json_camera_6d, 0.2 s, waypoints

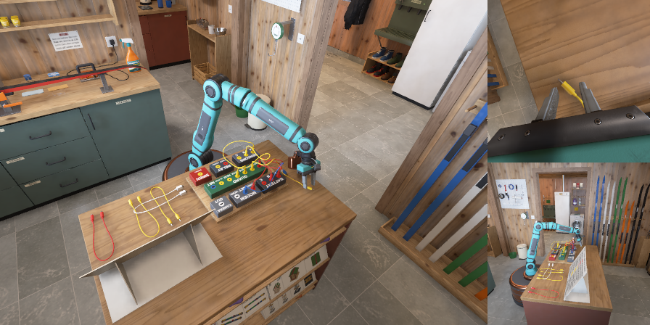R 331 111 1309, 12 91 40, -88 29 -37, 40. Base. Camera 979, 4 -74 -67
{"arm": {"position": [0.331, 0.111, 1.309], "rotation": [0.454, 0.308, -0.836, -0.882, 0.287, -0.374], "gripper": 0.040}, "base": [0.000, 0.000, 0.000]}

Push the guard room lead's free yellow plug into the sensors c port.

{"arm": {"position": [0.331, 0.121, 1.319], "rotation": [0.455, 0.309, -0.835, -0.882, 0.287, -0.374], "gripper": 0.040}, "base": [0.000, 0.000, 0.000]}
